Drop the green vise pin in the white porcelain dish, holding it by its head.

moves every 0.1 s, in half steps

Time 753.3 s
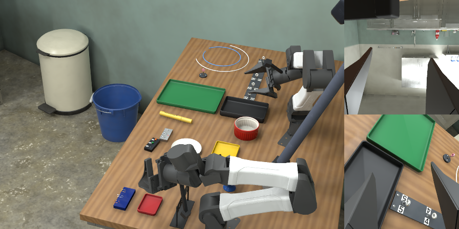C535 R574787709415548521485438577075 L488786571431535564428484432075

L500500500500500500496
L500498500
L500496500
hold
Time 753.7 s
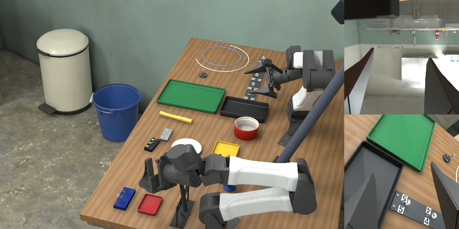C535 R574787709415548521485438577075 L488786571431535564428484432071

hold
hold
L500494500498502499496
L497478500495504496500
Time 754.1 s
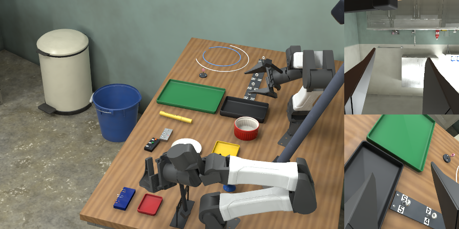C535 R574787709415548521485438577075 L488786571431535564429484432067

L493460502492508494494
L493444520488514490500
L496440549483518486490
L504460592480524481500
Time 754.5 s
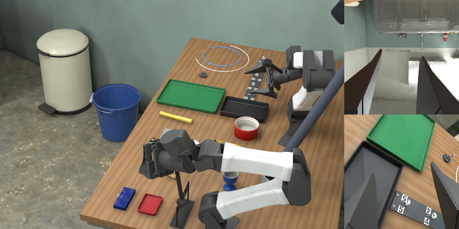C535 R574787709415548521485438577075 L487776576439540568422483440051

L507488626472522477491
L506518646471518473500
L498536649468512476490
L490544653471510481500
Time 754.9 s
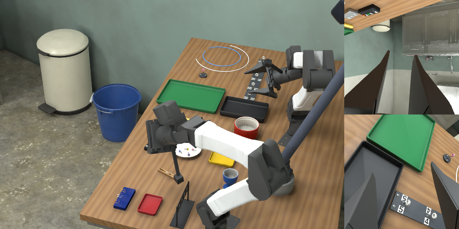C535 R574787709415548521485438577075 L491779599461559571410488459032

L488548659474512484491
L489552663479516485500
L492556663481520482500
L496560652484522482500
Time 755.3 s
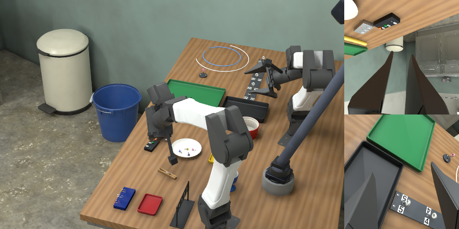C535 R574787709415548521485438577075 L490788624475572565405493471023

L500564635486522483500
L504562610490520484500
L505558588492518485500
L504546561496514489500
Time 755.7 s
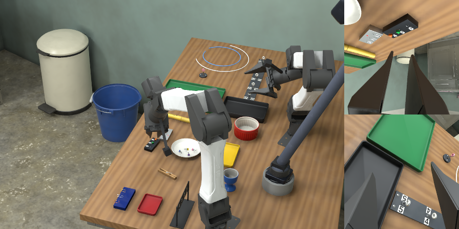C535 R574787709415548521485438577075 L490798640486578561402498480023

L502536541
hold
hold
L501500511
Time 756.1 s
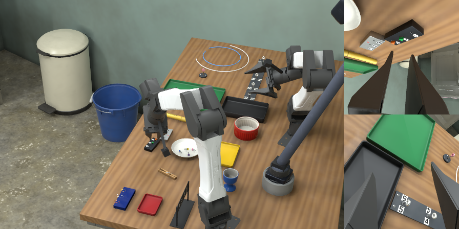C535 R574787709415548521485438577075 L490802643489579561402501482023

L499498510
L499500510
L500508513
L499516520504504498500
L497526529508504496500
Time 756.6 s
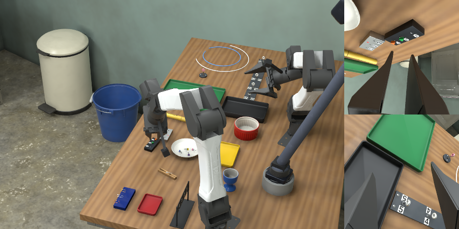C535 R574787709415548521485438577075 L490803643490579561402501482023

L496534536512504495500
L495534540514504493500
L497532541514504493500
L495524537512502495500
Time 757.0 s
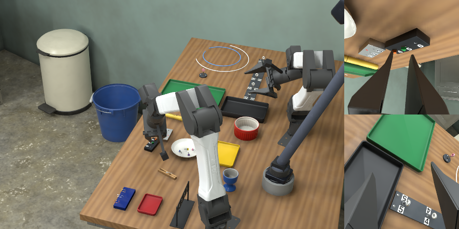C535 R574787709415548521485438577075 L490809647493578563401504484023

L496516530
L495508525
L496504520508500499500
L497502516
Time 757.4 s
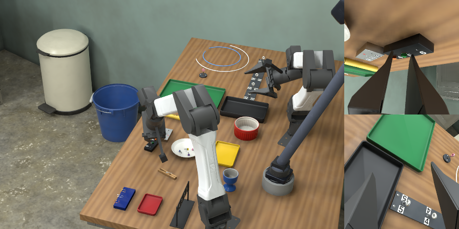C535 R574787709415548521485438577075 L489812650494576565401505484023

hold
L499500510
hold
hold
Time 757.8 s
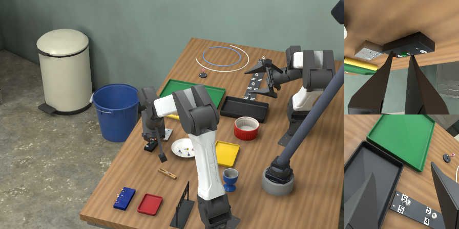C535 R574787709415548521485438577075 L489812651493575566401505484023

hold
L500502503501500498496
L499504502
L499504502501500498495
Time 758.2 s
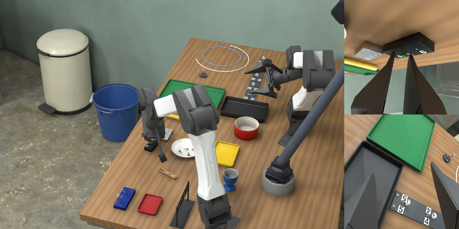C535 R574787709415548521485438577075 L489812650493575566401505484014

hold
L500502503501502498496
hold
L502502501501502498497
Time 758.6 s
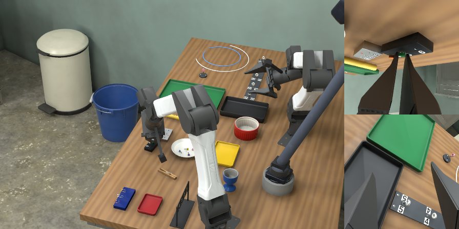C535 R574787709415548521485438577075 L488812651494575566401506484006

hold
L502502501501502498497
hold
hold
L502502501500500500505
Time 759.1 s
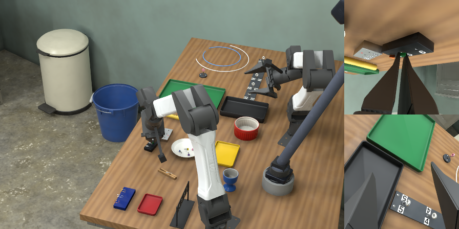C535 R574787709415548521485438577075 L488812650494575566401506484006

hold
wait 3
L501496498
L503488497498500499500
L503482497
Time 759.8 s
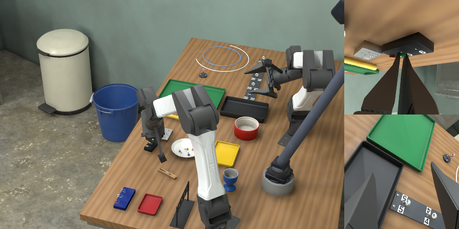C535 R574787709415548521485438577075 L489811651494575566401506485006

L501476496
L501470496
L504468495
L504470495
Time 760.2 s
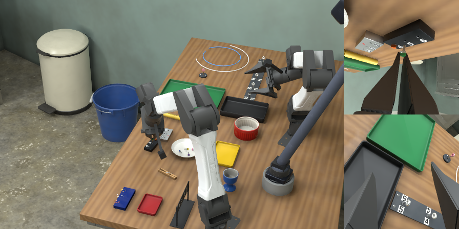C535 R574787709415548521485438577075 L488807651494574567401506484006

L505474494
L505484494
L505490494
hold
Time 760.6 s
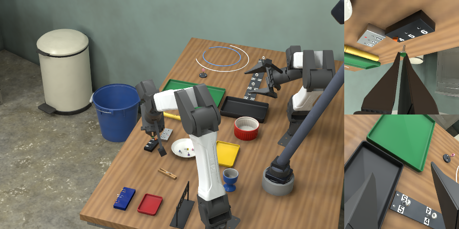C535 R574787709415548521485438577075 L489805651494575566401506485006

hold
L515488497499496494500
L531480500499490492500
L557474500500482484500
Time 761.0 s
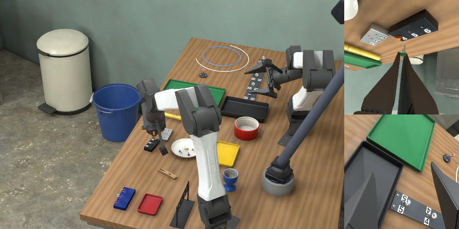C535 R574787709415548521485438577075 L491803651495575566402507484006

L579476498498474477500
L598486495497466472500
L606498495496460468500
L603510495496458468500
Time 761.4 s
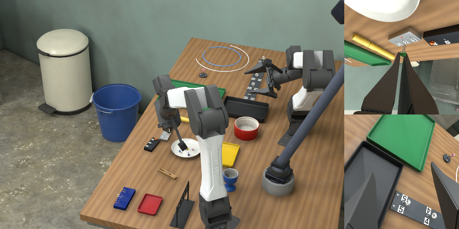C535 R574787709415548521485438577075 L506801651497576565405518474006

L589516499497458469500
L570520504499462476500
L549520507503466481500
L531518510505474488500
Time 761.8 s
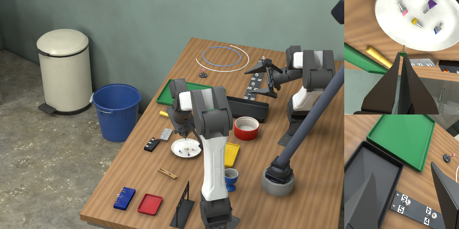C535 R574787709415548521485438577075 L518805650497578562413528460006

L515516510
L504508511505486497500
L498502512
hold
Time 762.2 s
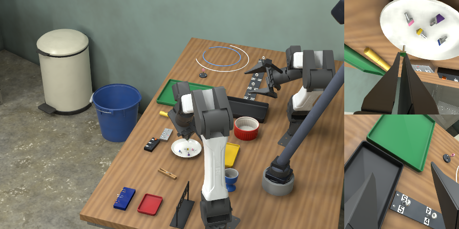C535 R574787709415548521485438577075 L519807651495578563416531456006

hold
L496508507
L498518509
L499524507500500500500
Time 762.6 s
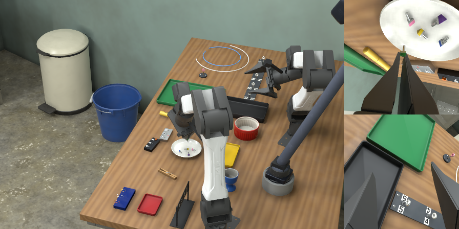C535 R574787709415548521485438577075 L519808651495578563416531455006

L499524507
L499516507
L499512507
hold
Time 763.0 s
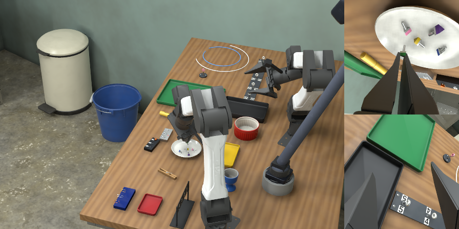C535 R574787709415548521485438577075 L519811651495578562416531455006

hold
hold
hold
L499502504502500501524
hold
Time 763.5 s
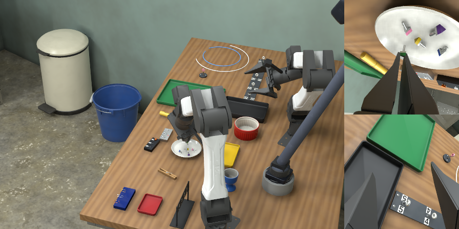C535 R574787709415548521485438577075 L519811652495578563416531455006

hold
hold
L500498503500498500505
L499490502
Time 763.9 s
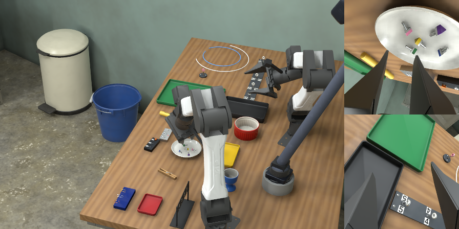C535 R574787709415548521485438577075 L519811652495578563416531455035

L500478500500498500514
L499454492
L502434478500498500511
L507420464
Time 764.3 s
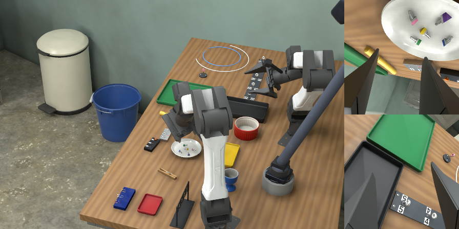C535 R574787709415548521485438577075 L519805652495576564416531456060

L510422451
L509438445
L509456448
L508478460
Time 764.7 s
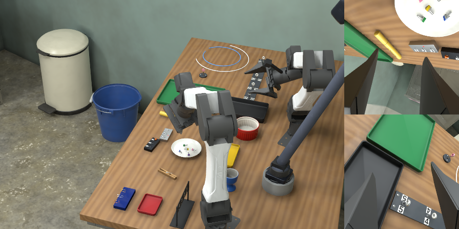C535 R574787709415548521485438577075 L520794647494575566416532456060

L506492471491500498500
hold
hold
hold
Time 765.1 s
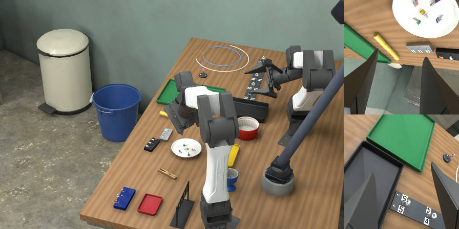C535 R574787709415548521485438577075 L520793644495577564416531455060

hold
hold
hold
hold
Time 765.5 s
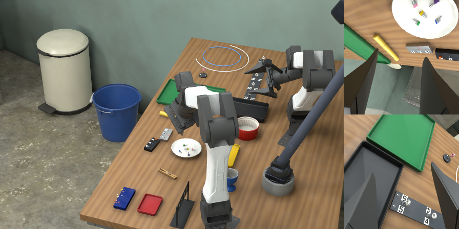C535 R574787709415548521485438577075 L521793644495577563416531455060

hold
hold
hold
hold
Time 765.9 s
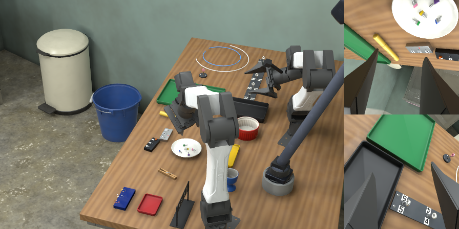C535 R574787709415548521485438577075 L521793644495577563416531455060

done
